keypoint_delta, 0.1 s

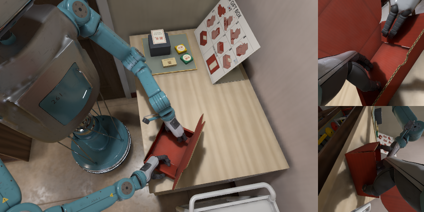R 28 838 115, 65 75 -9, 30 -15 94, 35, tips 16 24 124, 21 75 125, 4 71 125. L 75 849 275, 0 100 5, -75 -3 66, 48, tips 15 -16 124, 21 -79 125, 4 -79 125. Base. Camera 1704, 0 89 45, 100 -1 0

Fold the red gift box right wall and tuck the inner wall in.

R499500499506498517495503484t501508499i499491499m500497499 L499500500497500503503500496t500503500i500498500m500499500 B500500500
